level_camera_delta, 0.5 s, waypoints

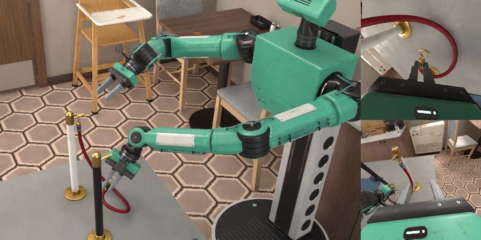R -221 890 1509, -67 51 -54, -62 2 79, 51. L -181 1109 1266, -51 82 -27, 85 43 -30, 14. Camera 1209, 3 55 84, 100 -6 0

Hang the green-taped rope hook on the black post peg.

R500500500500500500500 L526454481522442523486
